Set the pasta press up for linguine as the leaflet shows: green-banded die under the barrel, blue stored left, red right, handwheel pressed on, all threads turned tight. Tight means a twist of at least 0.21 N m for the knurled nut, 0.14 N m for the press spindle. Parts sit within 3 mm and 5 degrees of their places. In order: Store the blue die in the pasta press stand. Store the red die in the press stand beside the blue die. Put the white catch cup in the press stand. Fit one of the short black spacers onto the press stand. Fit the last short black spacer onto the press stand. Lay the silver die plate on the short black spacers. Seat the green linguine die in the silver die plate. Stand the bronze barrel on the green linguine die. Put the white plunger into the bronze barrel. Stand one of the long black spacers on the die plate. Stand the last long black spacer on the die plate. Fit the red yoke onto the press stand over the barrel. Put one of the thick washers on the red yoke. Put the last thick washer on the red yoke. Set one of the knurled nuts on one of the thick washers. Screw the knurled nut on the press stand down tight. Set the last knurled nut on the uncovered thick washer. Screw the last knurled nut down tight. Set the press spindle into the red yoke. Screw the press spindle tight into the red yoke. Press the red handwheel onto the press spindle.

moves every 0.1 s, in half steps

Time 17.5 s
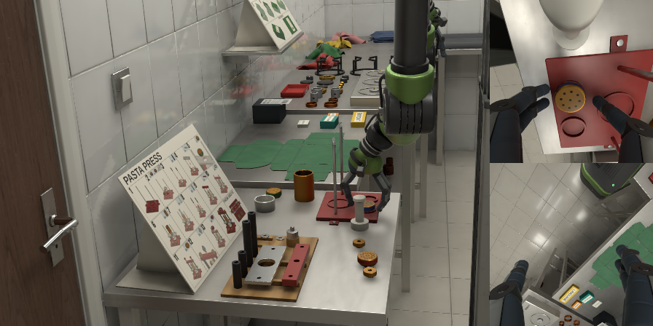C519 R634605795500600500414500450126t500425646i512574647m488574647e605590711 L566679680499600500409499542066t500542645i512459647m488459647e574593591

hold
hold
L502498499
L502486499
L501472497
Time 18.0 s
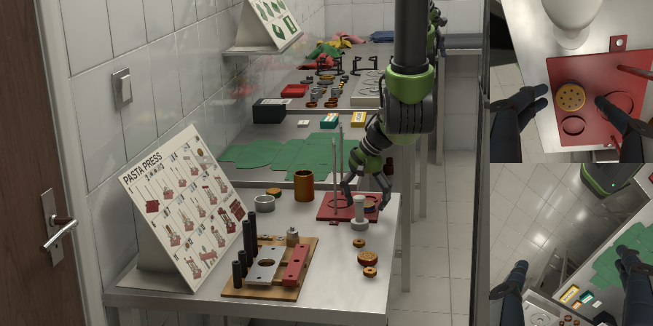C519 R634605795500600500414500450126t500425646i512574647m488574647e605590711 L566677680499600500409499542069t500544645i512458646m488457646e574593591

L500462496
L501456487499500498500
L506454453498500494500
L511454415496502491500
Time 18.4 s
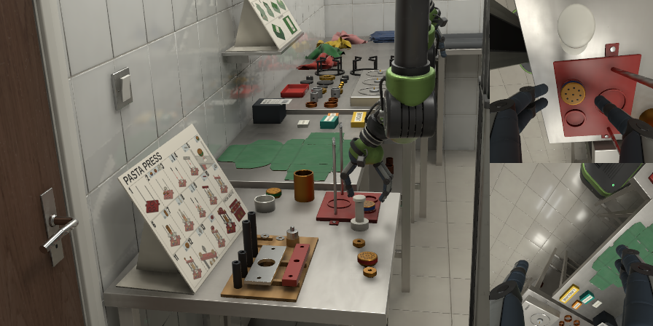C519 R634605795500600500414500450126t500425646i512574647m488574647e605590711 L566670676501600499409501542069t500544645i512457646m488457646e573593587

L512456378494502489500
L508458362494504489500
L494466364495506493500
L479478371499508498500
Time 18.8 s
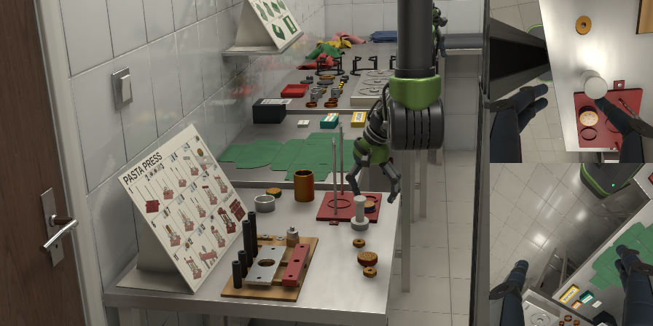C519 R634605794500600500414500450126t500425646i512574647m488574647e605590711 L567664653506600497411507544070t500544645i512457646m488457646e571593565

L465496372501508504500
L456512367502506506500
L458530360503504507500
L465542355504504505500
